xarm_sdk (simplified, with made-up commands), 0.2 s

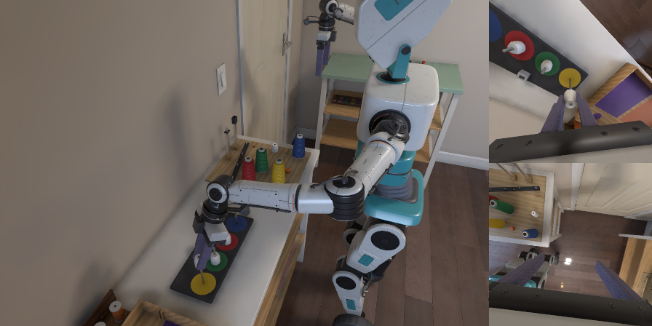R 367 -358 348, 0 0 -100, 0 -100 0, 128. L 478 635 127, 24 24 -94, -72 70 0, 29. Base. Camera 88 1150 947, 33 -73 -60, -92 -39 -3
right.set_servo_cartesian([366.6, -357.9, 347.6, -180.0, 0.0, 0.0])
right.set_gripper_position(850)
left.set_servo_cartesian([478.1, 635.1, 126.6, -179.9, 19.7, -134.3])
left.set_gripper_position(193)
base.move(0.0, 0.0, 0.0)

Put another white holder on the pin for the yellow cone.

right.set_servo_cartesian([367.0, -357.9, 347.3, -180.0, 0.0, 0.0])
left.set_servo_cartesian([477.7, 637.5, 119.7, -180.1, 19.9, -134.1])
left.set_gripper_position(155)
base.move(-0.1, 0.0, 0.0)
